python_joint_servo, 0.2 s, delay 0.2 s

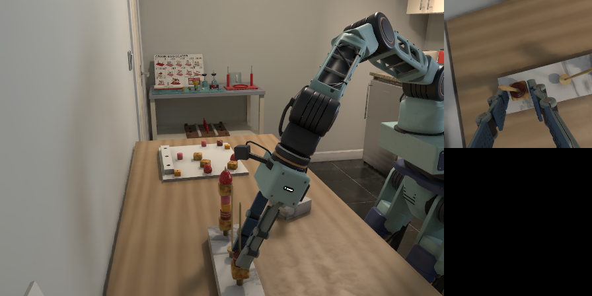R joints -27 64 27 54 -51 54 64, 665 413 109, 42 -1 -91, -1 -100 0, 36. Torso joints 406. Base. Camera 793 1010 504, -14 -94 -31, -99 15 -1
arm.servo_j([-0.469, 1.117, 0.477, 0.945, -0.890, 0.934, 1.114])
arm.gripper.move(0.036)
torso.move(0.406)
base.move(0.000, 0.000, 0.000)

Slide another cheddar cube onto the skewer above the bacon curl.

arm.servo_j([-0.470, 0.951, 0.452, 1.220, -0.896, 0.865, 1.251])
